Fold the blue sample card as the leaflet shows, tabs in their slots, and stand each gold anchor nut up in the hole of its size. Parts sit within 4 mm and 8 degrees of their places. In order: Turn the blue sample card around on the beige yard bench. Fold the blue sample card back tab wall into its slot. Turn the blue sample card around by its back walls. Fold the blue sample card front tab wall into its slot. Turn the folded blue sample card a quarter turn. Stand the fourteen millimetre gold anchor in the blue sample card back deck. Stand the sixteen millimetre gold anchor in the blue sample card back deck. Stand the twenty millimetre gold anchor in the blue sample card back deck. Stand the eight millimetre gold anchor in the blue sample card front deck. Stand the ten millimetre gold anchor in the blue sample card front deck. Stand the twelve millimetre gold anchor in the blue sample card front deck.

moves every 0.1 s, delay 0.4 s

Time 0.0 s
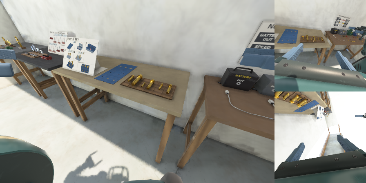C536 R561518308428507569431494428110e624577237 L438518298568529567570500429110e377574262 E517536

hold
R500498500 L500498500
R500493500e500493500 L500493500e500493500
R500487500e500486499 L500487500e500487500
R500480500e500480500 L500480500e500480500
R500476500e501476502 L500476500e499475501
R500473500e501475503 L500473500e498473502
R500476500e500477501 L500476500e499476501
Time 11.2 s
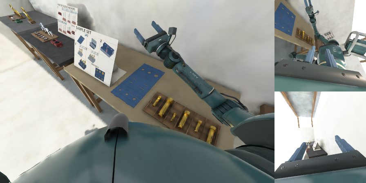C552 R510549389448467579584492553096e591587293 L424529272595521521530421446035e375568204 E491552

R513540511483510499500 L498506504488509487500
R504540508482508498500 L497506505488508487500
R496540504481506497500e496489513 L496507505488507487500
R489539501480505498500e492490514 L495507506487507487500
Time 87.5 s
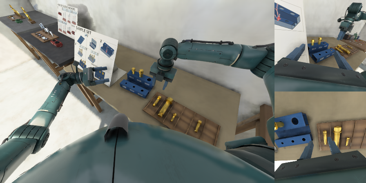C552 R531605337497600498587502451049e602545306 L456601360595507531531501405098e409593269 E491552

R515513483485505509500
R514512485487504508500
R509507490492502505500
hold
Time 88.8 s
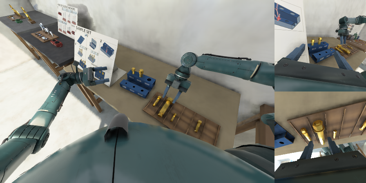C552 R543614324473589464581500441049e613550296 L456601360595507531531501405098e409593269 E491552

R496517494
R497510497
R499504499
hold
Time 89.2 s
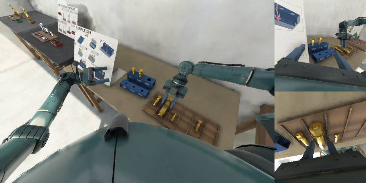C552 R541623321473589464580500440039e612553296 L456601360595507531531501405098e409593269 E491552

R500502499500500500494
hold
hold
R500500500500500500494
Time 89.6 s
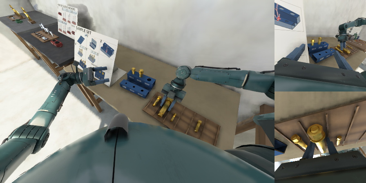C552 R540627320473589464580500440039e611555296 L456601360595507531531501405098e409593269 E491552

hold
R500500500500500500494
hold
R500500500500500500494
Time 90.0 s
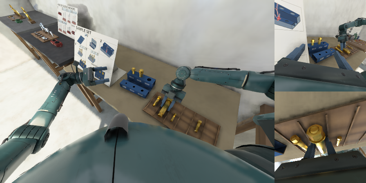C552 R540628319473589464580500440028e611555296 L456601360595507531531500405098e409593269 E491552

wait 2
R501486501504499498500
R501471503507498495500
R499459508511497493500e503477503
R497457513513496491500e497479508
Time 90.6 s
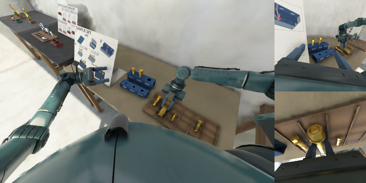C552 R540628319473589464580500440026e611555296 L456601360595507531531501405098e409593269 E491552

R494462519515495490500e492482512
R491470523516495490500e486486516
R490476526516496490500e484488517
R489479527517496491500e482488517
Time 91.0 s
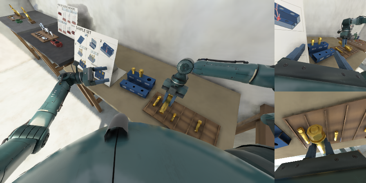C552 R540614322484596476583500444026e612548297 L456601360595507531531500405098e409593269 E491552

R489481527517495491500
R490483526517495491500
R490485526517496491500
R490487526518496491500
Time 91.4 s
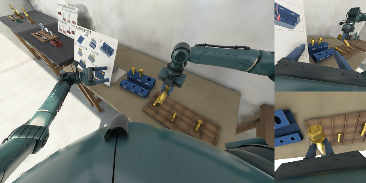C552 R537604331497600496586501448026e608544302 L456600360595507531531500405098e409593268 E491552

R490489525518496491500
R490489525518496492500
R490491524517495492500
R490493523518495492500
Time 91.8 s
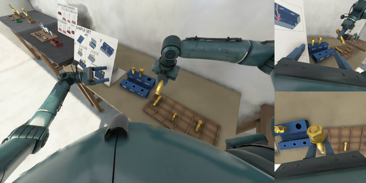C552 R532598342509597521589501454026e600539308 L456600360595507531531501405098e409593268 E491552

R490495523518496493500
R490496522518496493500e482499509
R490497522518496493500e482499509
R490497522518495493500e482500508
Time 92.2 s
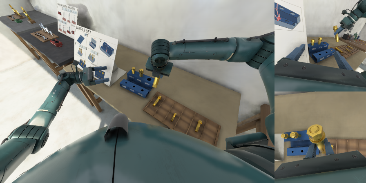C552 R528594352518587545592501461026e592538313 L456600360595507531531501405098e409593268 E491552

R490499521518495493500e482504507
R491501520518496493500e482506506 Le498499500
R493509514513497495500
R495514508508498497500
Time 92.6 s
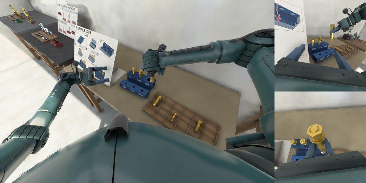C552 R524594362523570568594502466026e585538316 L456601360595507531531501405098e409593268 E491552

R498513503
R500504501501499499500
hold
hold
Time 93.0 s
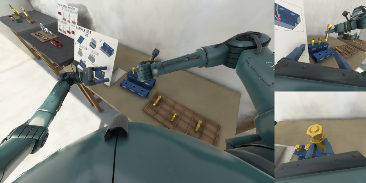C552 R520596369524552582596500472026e578541318 L456600360595507531531501405098e408593268 E491552

hold
R500498499501501500500
hold
hold
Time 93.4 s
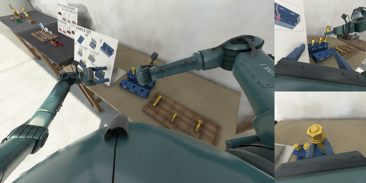C552 R520599370523551583596500473026e577543319 L456601360595507531531500405098e408593268 E491552

hold
R499501500
R499504500
R500506500
R500507500
R500508499
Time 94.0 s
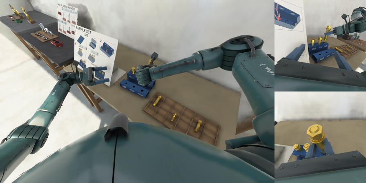C552 R520599370524550583596500472026e576543319 L456601360595507531531500405098e408593268 E491552

R499507499
R499504499
hold
hold
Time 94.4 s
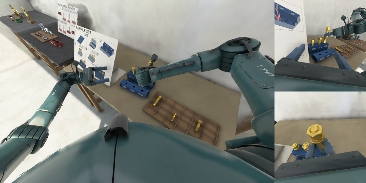C552 R520601370524550583596500472026e576545319 L456601360595507531531500405098e408593268 E491552

hold
hold
hold
R501498499
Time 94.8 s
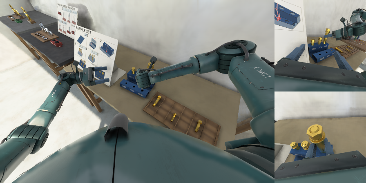C552 R520604370524550583596500472026e575546319 L456601360595507531531500405098e408593268 E491552

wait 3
R499505499e496500501
R499512499501500500500
R499518499
R500521498
R499519498
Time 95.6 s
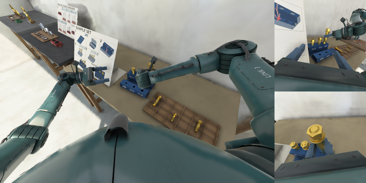C552 R520604370524550583596500472026e575546319 L456601360595507531531500405098e408593268 E491552

R499514497
R499507498
hold
hold
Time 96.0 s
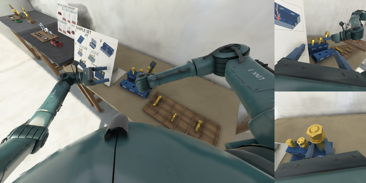C552 R520610370524549583596500472026e573550319 L456601360595507531531500405098e408593268 E491552

hold
R500500500500500500522
hold
hold
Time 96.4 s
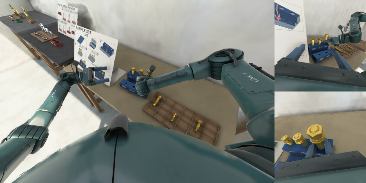C552 R520615369524550583596500472026e573553318 L456600360595507531531501405098e408593268 E491552

hold
hold
hold
R498497493
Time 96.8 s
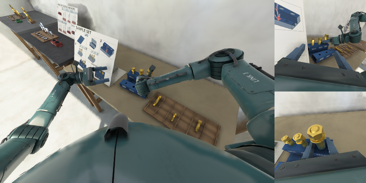C552 R520614369524549584596500472048e573553319 L456601360595507531531501405098e408593269 E491552

R495491481e498496501
R496486471497501502494e503491501
R501484466491502504500e511489499
R508485469486503506494e521489496
R513487475483504507500e526487494
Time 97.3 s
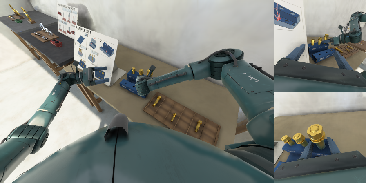C552 R519614368524550583596500472048e573553318 L456601360595507531531500405098e408593268 E491552

R516490479481505507500
R517491481481505507500
R517492481482504507494
R516493481482504508500
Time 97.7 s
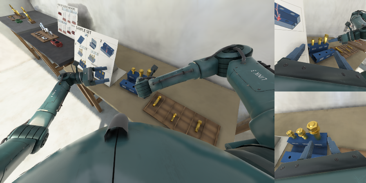C552 R521608354523562575595502470048e580547317 L456601360595507531531501405098e408593269 E491552

R516494481482504508493
R516495480481505508500
R516496479482505508500
R516498479482504508500
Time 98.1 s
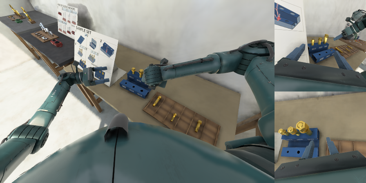C552 R527605347520579557593503464040e589544314 L456601360595507531531501405098e408593269 E491552

R517501479482504508500
R517503479482504509500e523497481
R517506478482504509500
R517508478483504509500
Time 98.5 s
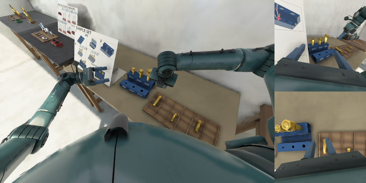C552 R533602339513593533590503457033e600543308 L456601360595507531531501405098e408593269 E491552

R518512478483505510500
R518514478483505510500
R518516477483504510500
R518517477483504510500
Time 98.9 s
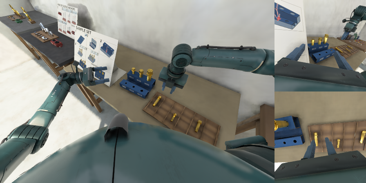C552 R540603330502600508588502452033e610542300 L456601360595507531531501405098e408593269 E491552

R518516478484504510500
R516515479485504509500
R512511484489503507500
R506505493
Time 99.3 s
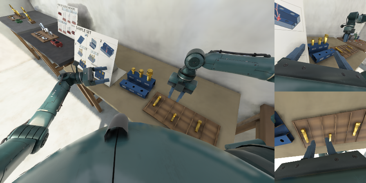C552 R548609320488598484584502446033e618545291 L456601360595507531531501405098e408593269 E491552

R502501499498501501500
R500500500
hold
hold
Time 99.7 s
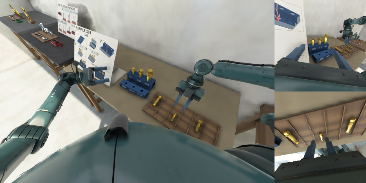C552 R555615312473590464581501441033e623547283 L456601360595507531531501405098e408593269 E491552

hold
hold
R500501500
hold
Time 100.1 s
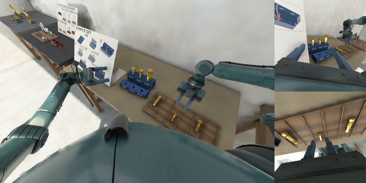C552 R555615312473589464580500441033e623547283 L456601360595507531531501405098e408593269 E491552

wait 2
R496511496500499500494
R493523493
R492526492500499500494
R494522493
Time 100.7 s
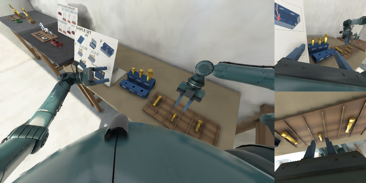C552 R555615312473589464580500441033e623547283 L456601360595507531531501405098e408593269 E491552

R495519494500499500500
R495516495500498500500
R497510497
hold
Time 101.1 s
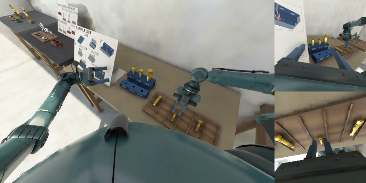C552 R552624309474589463581500442024e622549285 L456601360595507531531501405098e408593268 E491552

R499503499500500500494
hold
R499504499500500500494
R500503499500500500494
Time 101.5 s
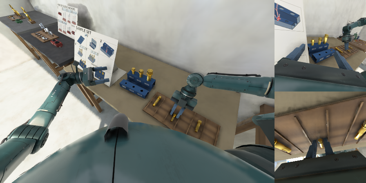C552 R551628308474589463582500443024e620552286 L456601360595507531531501405098e408593269 E491552

R500503499500500500494
hold
R500503499500500500495
R500503499500500500504 L500500500
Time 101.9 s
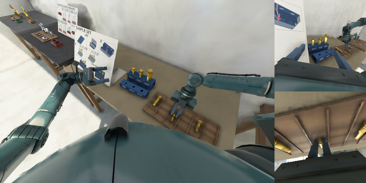C552 R551628308475589463582500443016e620552286 L456601360595507531531501405098e408593269 E491552

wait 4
R501489500503498498500
R501475501507496495500
R496463507511494493500e501484503
R489462512513492492500e495484512
R480470519514491492500
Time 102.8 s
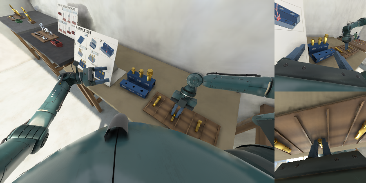C552 R551628308475590463582500443015e620552286 L456601360595507531531501405098e408593269 E491552

R473479524515491492500
R468486527516491492500
R466488529517491493500
R466490529517491493500
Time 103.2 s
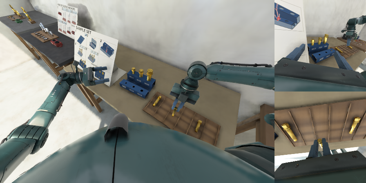C552 R548614311487597477588500452015e620546287 L456600360595507531531501405098e408593268 E491552

R466491529517492494500
R467492528517492494500
R467493528517491494500
R467494528517491495500
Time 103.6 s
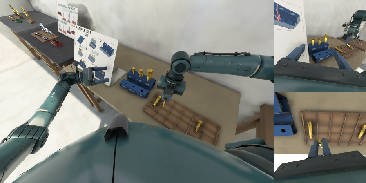C552 R533607324501600502594500465015e605545304 L456600360595507531531501405098e408593268 E491552

R467495527518491496500e464494517
R468496526518491496500
R469496526518491496500
R469498526518492497500
